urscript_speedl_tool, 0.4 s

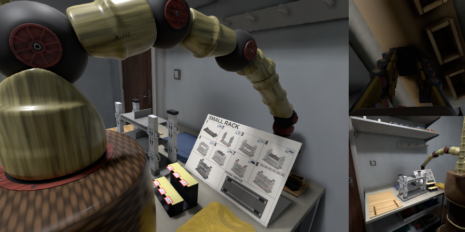R 458 484 688, 0 100 0, 98 0 22, 29. Base. Camera 514, 0 29 96, 100 -1 0

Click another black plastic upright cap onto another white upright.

speedl(in_tool([0.003, 0.002, -0.080, 0.01, 0.00, -0.01]), a=5)
rq_move(255)
set_base([0.000, 0.000, 0.000])
